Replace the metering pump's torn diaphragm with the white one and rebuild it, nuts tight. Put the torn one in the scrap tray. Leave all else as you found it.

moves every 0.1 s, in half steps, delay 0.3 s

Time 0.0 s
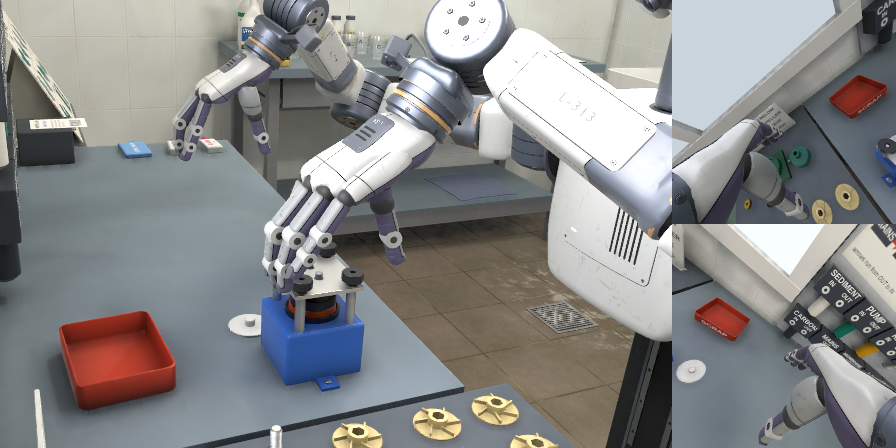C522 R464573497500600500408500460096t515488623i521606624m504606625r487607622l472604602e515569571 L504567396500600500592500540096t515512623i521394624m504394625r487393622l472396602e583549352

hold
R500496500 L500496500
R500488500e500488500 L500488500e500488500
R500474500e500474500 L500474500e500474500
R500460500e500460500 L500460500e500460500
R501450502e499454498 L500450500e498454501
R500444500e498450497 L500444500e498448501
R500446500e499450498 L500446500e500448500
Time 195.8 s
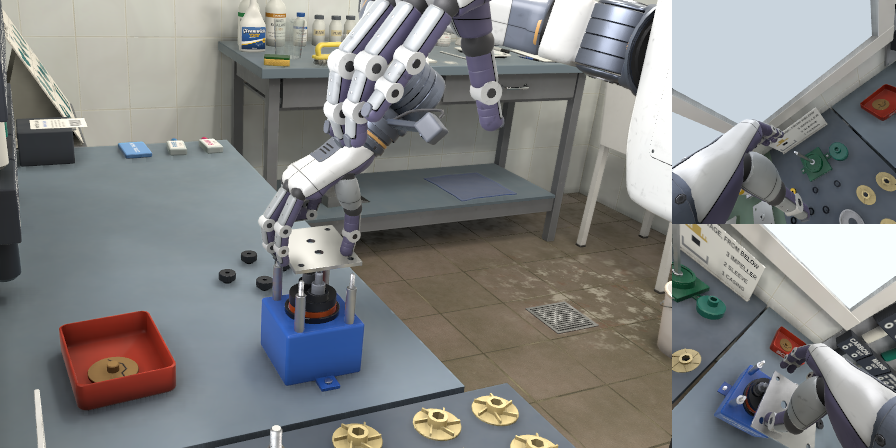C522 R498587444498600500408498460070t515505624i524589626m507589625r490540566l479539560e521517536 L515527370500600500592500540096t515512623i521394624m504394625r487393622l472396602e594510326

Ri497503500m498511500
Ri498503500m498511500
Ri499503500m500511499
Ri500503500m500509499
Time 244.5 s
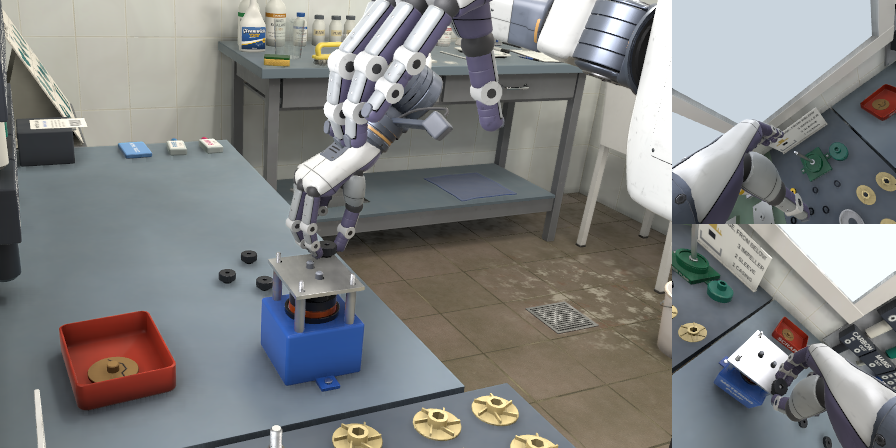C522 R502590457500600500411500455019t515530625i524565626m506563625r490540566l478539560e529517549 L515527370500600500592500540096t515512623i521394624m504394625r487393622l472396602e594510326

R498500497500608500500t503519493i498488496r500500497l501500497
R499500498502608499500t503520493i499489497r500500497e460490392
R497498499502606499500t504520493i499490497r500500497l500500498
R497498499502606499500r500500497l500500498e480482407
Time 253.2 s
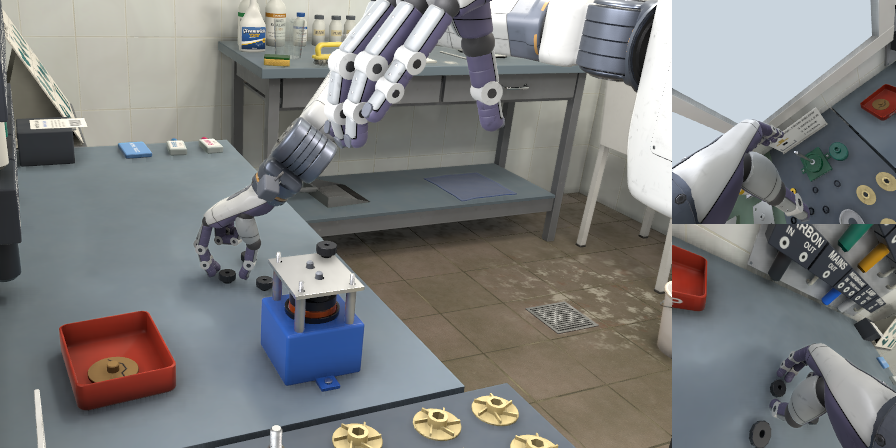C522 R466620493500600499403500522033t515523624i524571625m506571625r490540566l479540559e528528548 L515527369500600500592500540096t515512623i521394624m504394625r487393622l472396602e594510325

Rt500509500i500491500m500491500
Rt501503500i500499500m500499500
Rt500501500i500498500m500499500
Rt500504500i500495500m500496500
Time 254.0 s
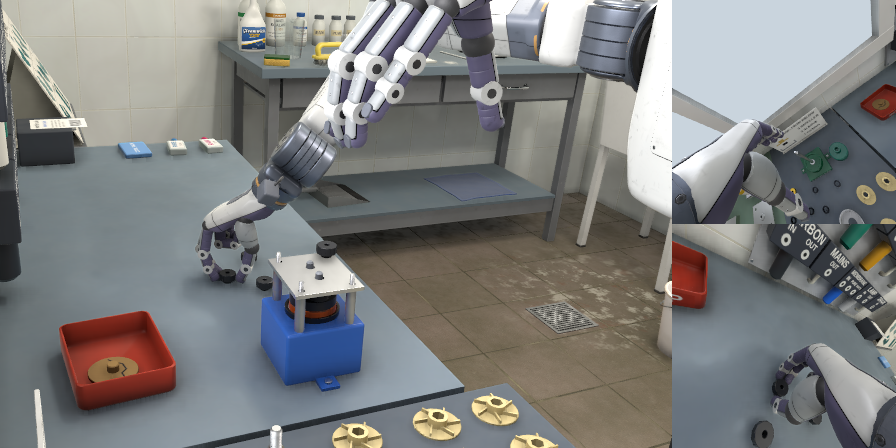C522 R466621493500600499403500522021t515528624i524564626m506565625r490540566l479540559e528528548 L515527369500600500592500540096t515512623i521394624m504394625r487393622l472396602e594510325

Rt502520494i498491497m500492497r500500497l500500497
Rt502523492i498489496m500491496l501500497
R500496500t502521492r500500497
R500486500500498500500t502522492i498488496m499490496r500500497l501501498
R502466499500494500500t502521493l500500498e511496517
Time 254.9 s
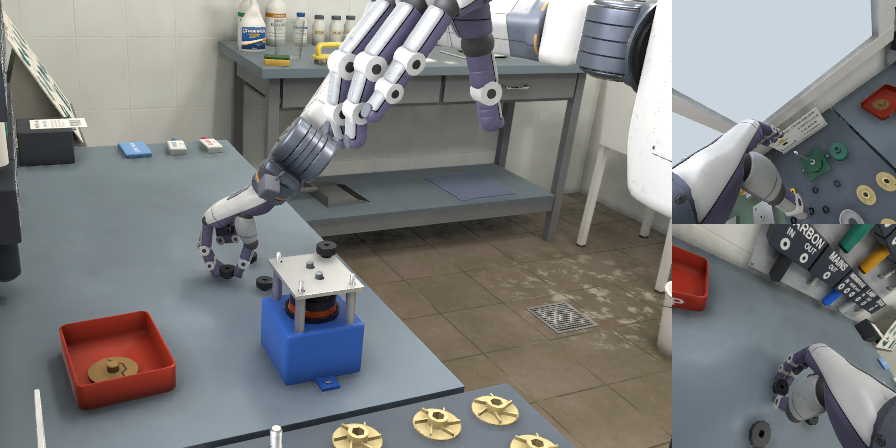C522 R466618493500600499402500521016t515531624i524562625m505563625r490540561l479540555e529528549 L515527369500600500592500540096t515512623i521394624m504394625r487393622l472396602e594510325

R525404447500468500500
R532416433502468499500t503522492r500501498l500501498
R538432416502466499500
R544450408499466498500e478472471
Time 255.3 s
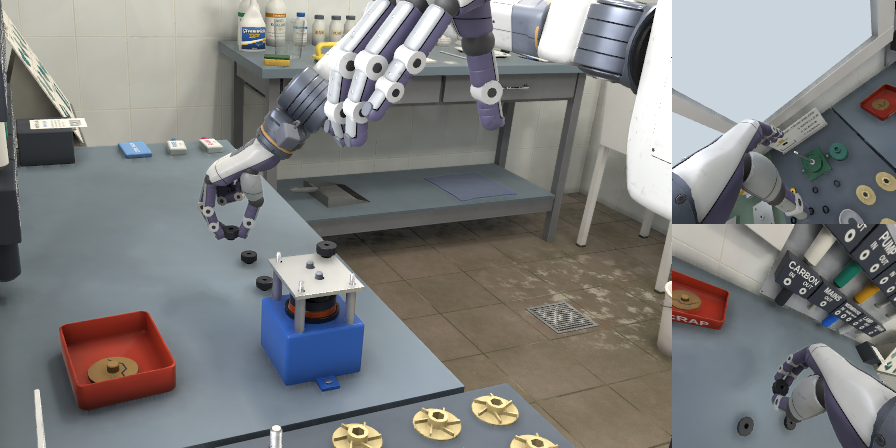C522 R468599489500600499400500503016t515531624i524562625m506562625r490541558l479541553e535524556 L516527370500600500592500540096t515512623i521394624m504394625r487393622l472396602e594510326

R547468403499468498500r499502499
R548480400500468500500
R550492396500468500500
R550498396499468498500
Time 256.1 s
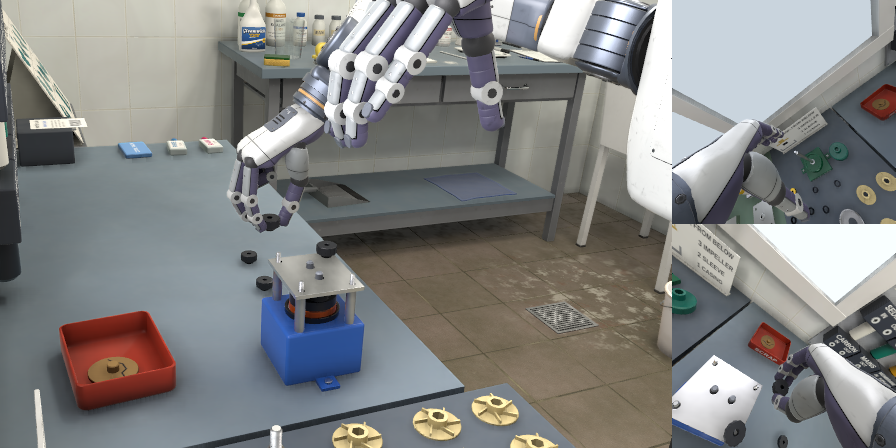C522 R485582453500600500409500458016t515531624i524562626m506562625r490543555l478542551e526516543 L515527369500600500592500540096t515512623i521394624m504394625r487393622l472396602e594510326

R521518457497484499500
R509520482499492498500
R502514499
hold
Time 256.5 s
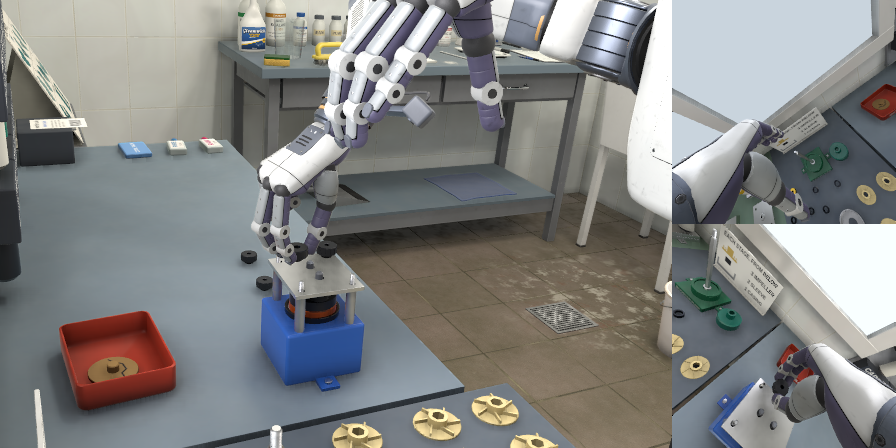C522 R494583434500600500419500441016t515531624i524562626m506562625r490543555l478542551e519514530 L516527369500600500592500540096t515512623i521394624m504394625r487393622l472396602e594510326

R500500500498500501500
hold
hold
R498506501
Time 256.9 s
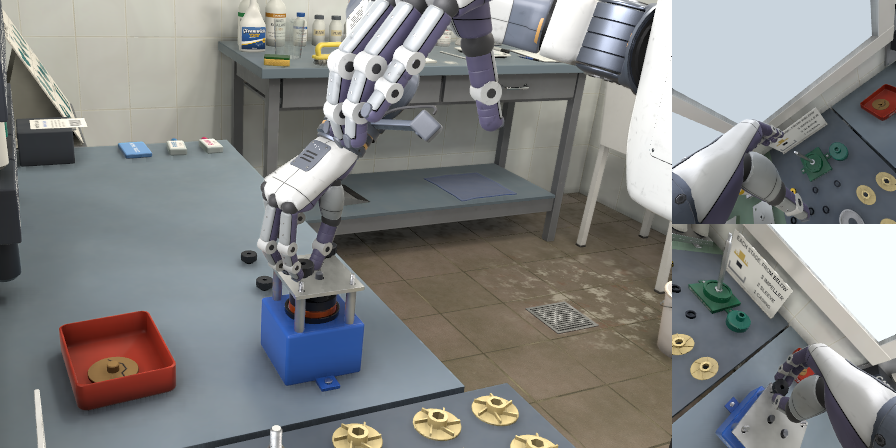C522 R496586432501600500422501438016t515531624i524562626m506562625r490543555l478542551e518515528 L515527370500600500592500540096t515512623i521394624m504394625r487393622l472396602e594510326

R497510499
R497516499
R500516500
R500516500
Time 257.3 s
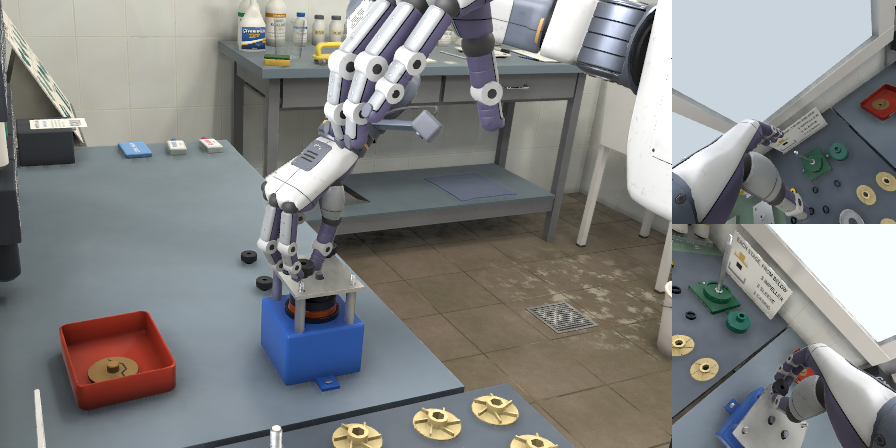C522 R496586432500600499422500438016t515531624i524562626m506562625r490543555l478542551e518516528 L515527369500600500592500540096t515512623i521394624m504394625r487393622l472396602e594510326

R500512500
hold
hold
R500502500
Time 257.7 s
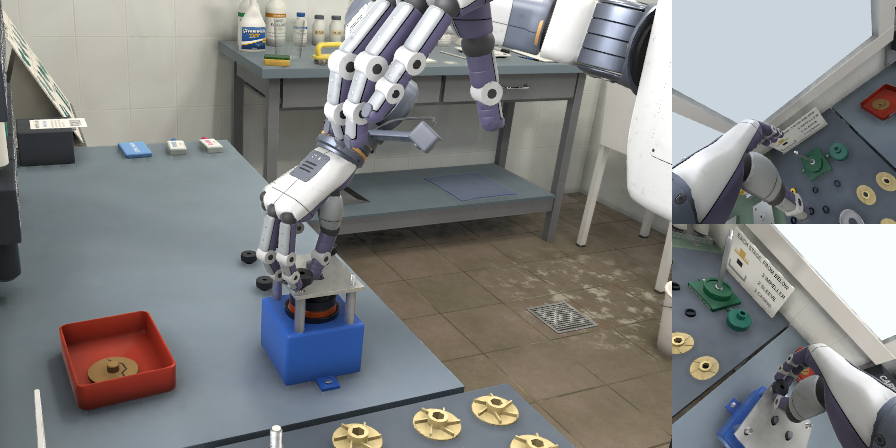C522 R495589432500600499422500438016t515531624i524562626m506562625r490543555l478542551e518517528 L515527369500600500592500540096t515512623i521394624m504394625r487393622l472396602e594510326

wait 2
R500502500502520499500
R500502500502546499500e489496469
R500502500502576499500
R500502500500598500500
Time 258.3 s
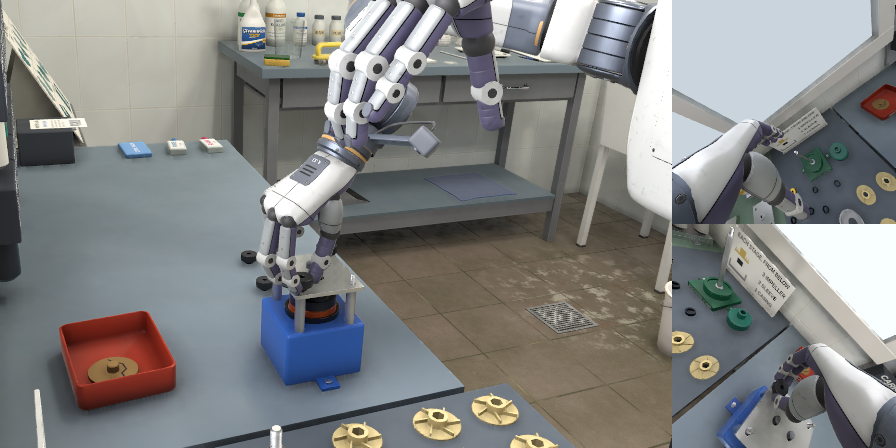C522 R495590432500600499422500438016t515531624i525562626m506562625r490543555l478542551e518518528 L516527369500600500592500540096t515512623i521394624m504394625r487393622l472396602e594510326

R499502498501610502500
R499502498501614502500e481508394
R497502499502614499500
R497502499502614499500e495502404
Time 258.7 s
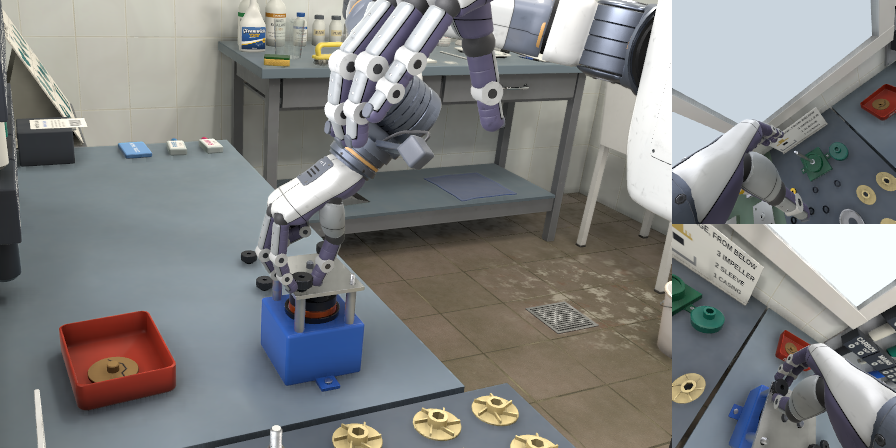C522 R495590432501600499402501479016t515531624i525562626m506562625r490543555l478542551e514518518 L516527369500600500592500540096t515512623i521394624m504394625r487393622l472396602e594510326

R497502499502614499500e505472400
R497502499502614499500e514448399
R497500499502614499500e516460417
R497500502500614500500e514478432
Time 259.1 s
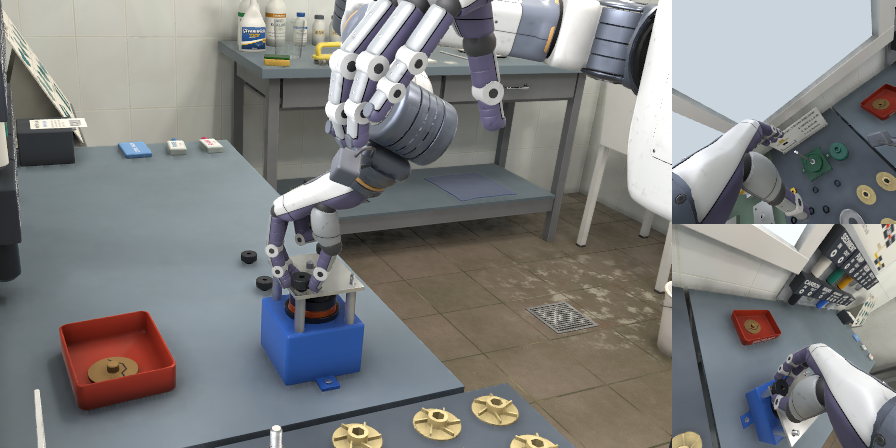C522 R495590431500600499416501555016t515531624i525562625m506562625r490543555l478542551e512520498 L516527369500600500592500540096t515512623i521394624m504394625r487393622l472396602e594510326

R497500502500614500500
R497500502500614500500
R497502502500614500500
R497500502500612500500
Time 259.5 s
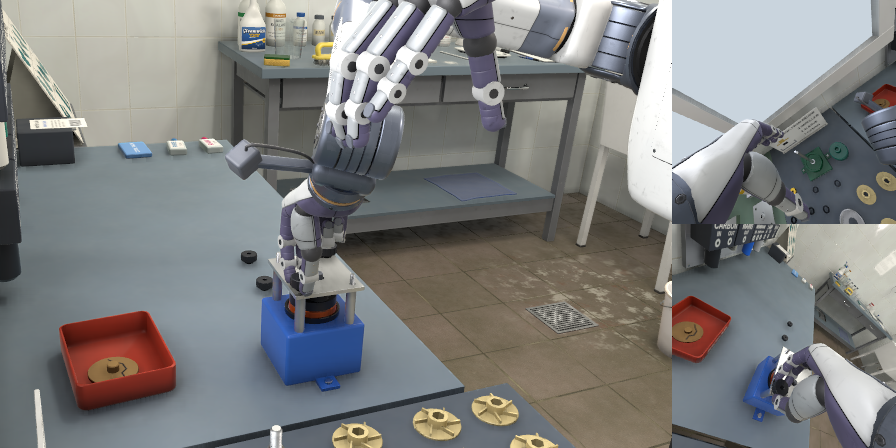C522 R495590431500600500480500598016t514531624i524561625m506562625r490543555l478542551e514512481 L516527369500600500592500540096t515512623i521394624m504394625r487393622l472396602e594510326

R497500502498614501500e493522522
R497502502497616499500
R498500504497614499500
R498500504497614499500
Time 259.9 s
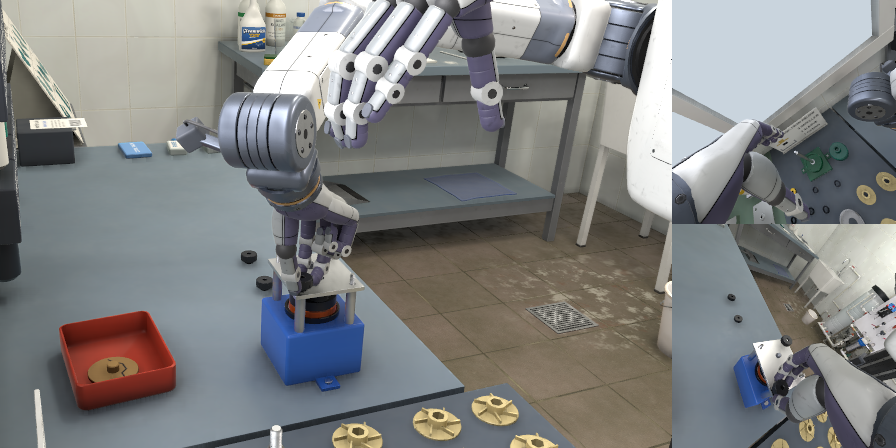C522 R495590431499600501554500584016t514531624i524561625m506562625r490543555l478542551e514518478 L516527369500600500592500540096t515512623i521394624m504394625r487393622l472396602e594510326

R498502504498614501500
R498500504498614501500
R498500504498614501500t505522492i497488495
R498500504498614501500
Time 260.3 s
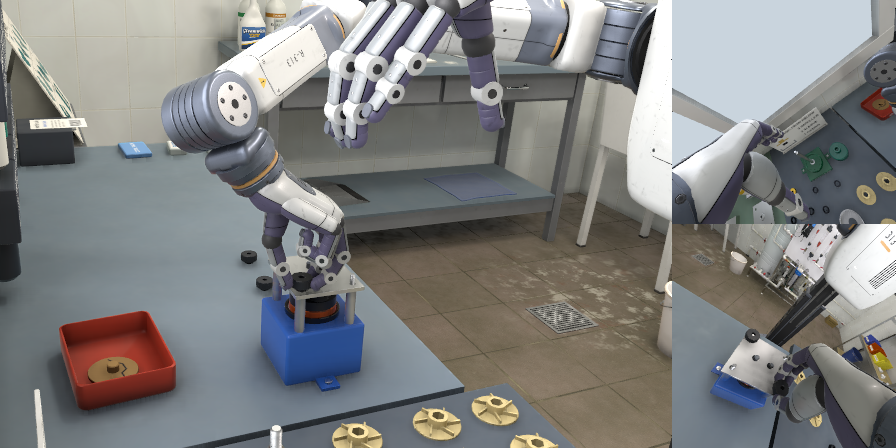C522 R495590431500600501598500521016t514531624i524561625m506562625r490543555l478542551e512521488 L515527369500600500592500540096t515512623i521394624m504394625r487393622l472396602e594510326

R498500504498614501500
R499500503498614501500
R499500503497612502500
R499500503497604502500
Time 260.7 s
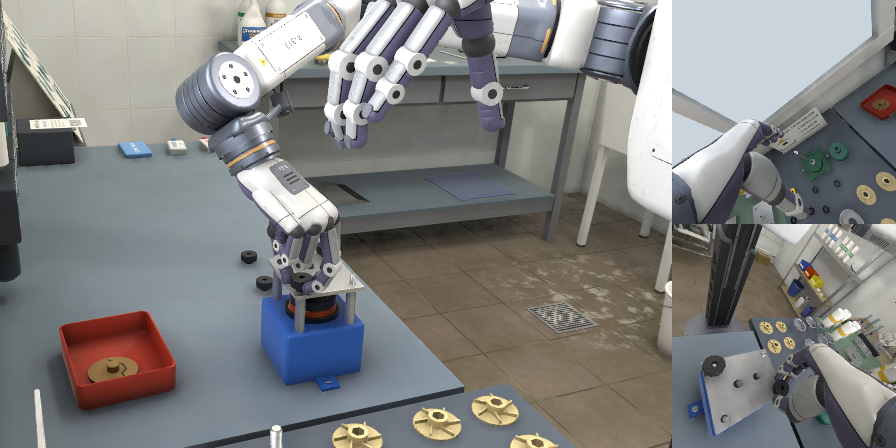C522 R495590432500600502584501445016t514531624i524562625m506562625r490543555l478542551e512520508 L516527369500600500592500540096t515512623i521394624m504394625r487393622l472396602e594510326

R499500503497570502500
hold
R499500503498506501500
hold
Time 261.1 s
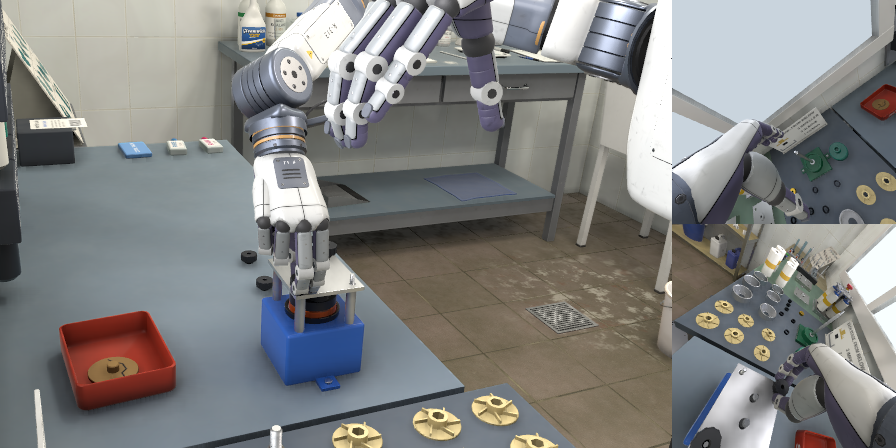C522 R495590432501600501522501402016t515531624i524562625m506562625r490543555l478542551e517513524 L516527369500600500592500540096t515512623i521394624m504394625r487393622l472396602e594510326

hold
R499500503500498500500t502512497i499492498m500495498
R498500501500492500500t500501500i500499500m500499500
R498500501501478502500t500498500i500502500m500502500
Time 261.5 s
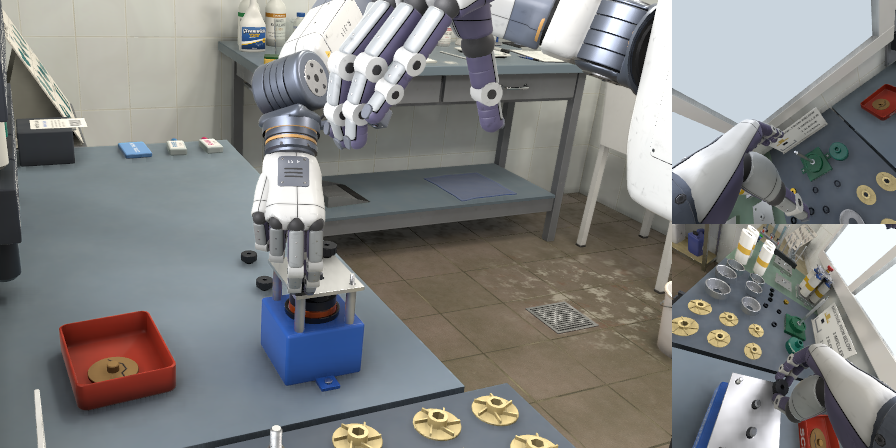C522 R495590432501600500509500400016t515532624i524562625m506562625r490543555l478542551e518510526 L515527369500600500592500540096t515512623i521394624m504394625r487393622l472396602e594510326

R499500503501458502500t500496500i500504500m500504500
R498502501500426500500t500496500i500504500m500504500
R497502499500398500500m500503500
R499500498500382500500t500498500e474536409
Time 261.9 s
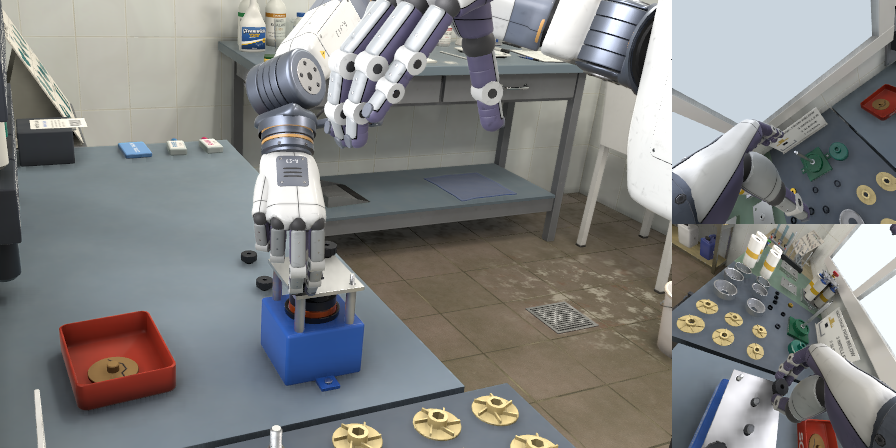C522 R495590432500600500518500402020t515530624i524565626m505564625r490543555l478542551e518512525 L516527369500600500592500540096t515512623i521394624m504394625r487393622l472396602e594510326

R501498497500380500500
R501498497500380500500t500499500r500499502l500499501
R501500497500378500500
R499500498503378501500t500499500r500498506l501498505
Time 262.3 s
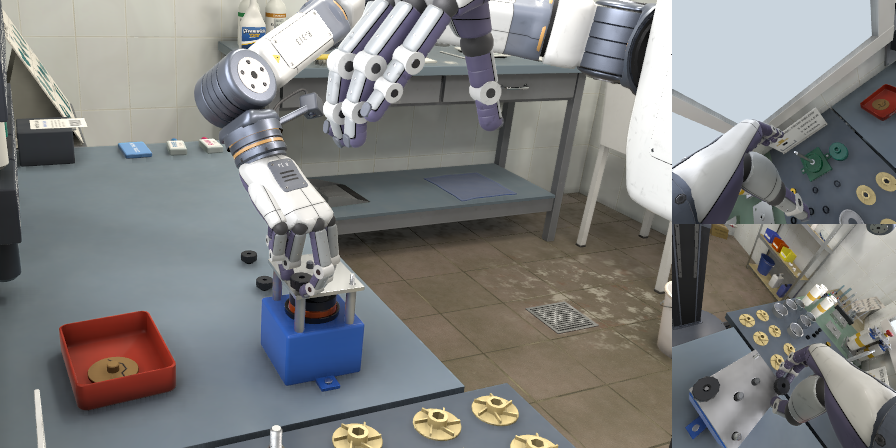C522 R495590432500600500577500437027t515526624i524568626m505568625r490543555l478542551e513520515 L515527370500600500592500540096t515512623i521394624m504394625r487393622l472396602e594510326

R499500498503380501500i499500500m501501500r500499504l501499504e508492398
R500500500503380501500
R500498500501378502500r500498504l500500502
R500498500501380502500e513460452
